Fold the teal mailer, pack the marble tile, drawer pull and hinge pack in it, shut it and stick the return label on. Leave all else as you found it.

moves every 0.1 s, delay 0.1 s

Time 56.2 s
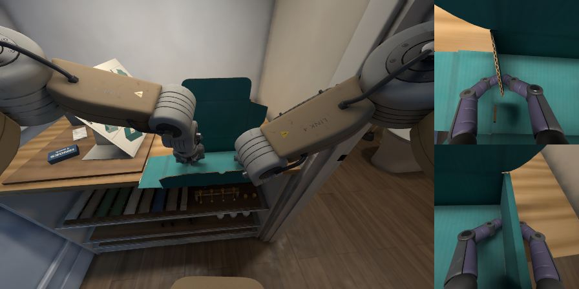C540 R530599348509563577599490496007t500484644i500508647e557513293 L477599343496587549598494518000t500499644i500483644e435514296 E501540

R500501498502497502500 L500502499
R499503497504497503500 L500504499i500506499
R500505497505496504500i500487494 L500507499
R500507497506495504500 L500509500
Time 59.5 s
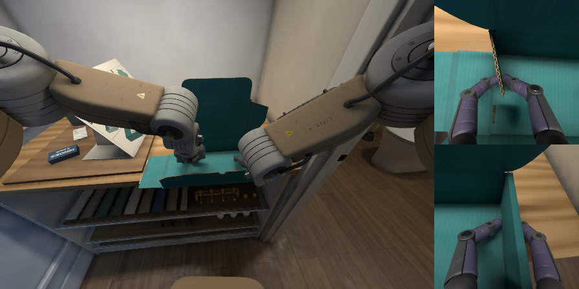C540 R530599348507563577600491499009t500484644i500511648e559513294 L478599343496586551598494518000t500499644i500483644e436514297 E501540

R500504498506498503500 L500505499
R500507498508497503500 L500507500
R501510497509497504500t500501500i500485493 L500509500
R501512498509497504500 L500511500
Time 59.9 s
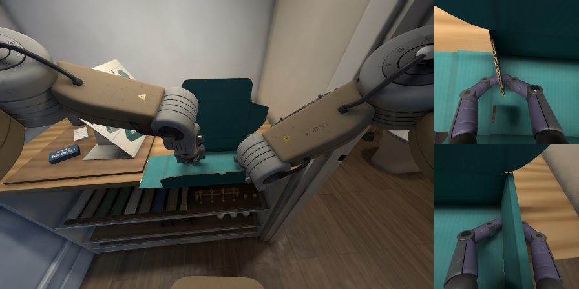C540 R530599348506560580600492499010t500485643i500511648e558515295 L478599344496586551598494518000t500499644i500483644e436515297 E501540

R501512498
hold
hold
hold
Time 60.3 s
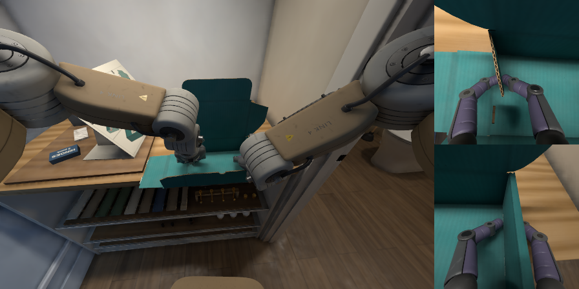C540 R529599349503561579600493501011t500485643i500514648e559515295 L478599344495586551598494519000t500498643i500483643e436515298 E501540

R503512498510500503500
R504513498511500503500
hold
hold
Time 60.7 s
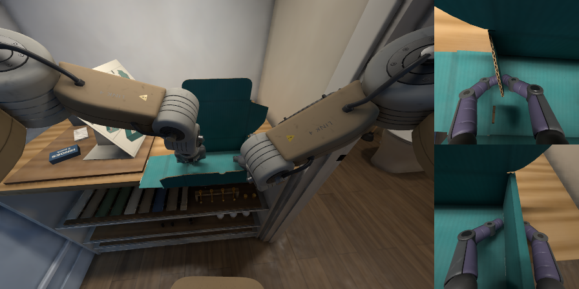C540 R528599349502560580600495501012t500485643i500515649e559515295 L478599344495586551598494519000t500498643i500483643e436515298 E501540

hold
R500499500500500500500 L500499500500500500500
hold
R500498501
